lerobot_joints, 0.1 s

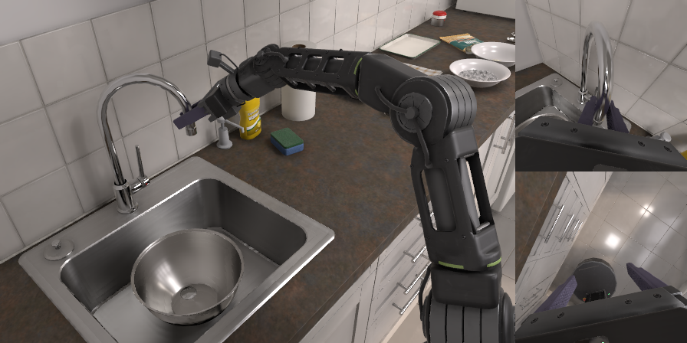R joints -87 14 -83 105 -6 75 6, 433 -199 1068, 0 0 -100, 0 -100 0, 110. L joints -27 32 -72 78 -32 35 60, 573 648 1152, 29 78 -56, 94 -34 1, 23. Torso joints 531. Camera -313 489 1645, 81 0 -59, -4 -100 -5
{"right_j1.pos": -86.5, "right_j2.pos": 14.0, "right_j3.pos": -82.6, "right_j4.pos": 105.1, "right_j5.pos": -6.3, "right_j6.pos": 74.7, "right_j7.pos": 5.8, "right_grip.pos": 100, "left_j1.pos": -27.1, "left_j2.pos": 32.5, "left_j3.pos": -71.8, "left_j4.pos": 77.5, "left_j5.pos": -31.6, "left_j6.pos": 35.2, "left_j7.pos": 59.8, "left_grip.pos": 21, "t1.pos": 531.1}

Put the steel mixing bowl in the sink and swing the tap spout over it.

{"right_j1.pos": -86.3, "right_j2.pos": 14.2, "right_j3.pos": -82.4, "right_j4.pos": 105.0, "right_j5.pos": -6.2, "right_j6.pos": 74.6, "right_j7.pos": 5.7, "right_grip.pos": 100, "left_j1.pos": -34.0, "left_j2.pos": 29.3, "left_j3.pos": -78.5, "left_j4.pos": 84.6, "left_j5.pos": -35.3, "left_j6.pos": 33.5, "left_j7.pos": 62.1, "left_grip.pos": 19, "t1.pos": 531.1}
